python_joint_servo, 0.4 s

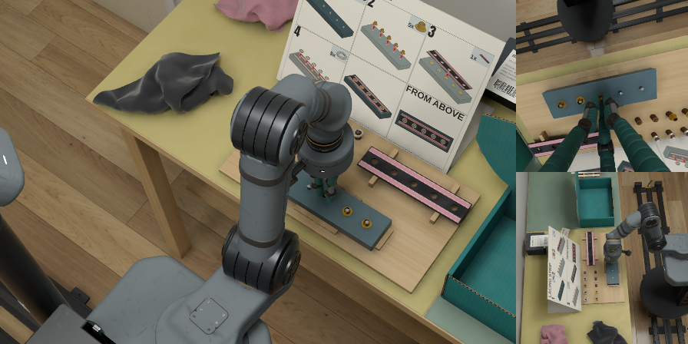R joints 5 -15 7 137 -10 40 -31, 452 26 914, 2 0 -100, -50 87 0, 11. Torso joints 722. Camera -179 -441 2362, 35 36 -86, 60 -79 -8
arm.servo_j([0.092, -0.262, 0.130, 2.396, -0.178, 0.697, -0.533])
arm.gripper.move(0.011)
torso.move(0.722)

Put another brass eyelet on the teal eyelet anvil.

arm.servo_j([0.094, -0.259, 0.136, 2.404, -0.183, 0.689, -0.530])
arm.gripper.move(0.003)
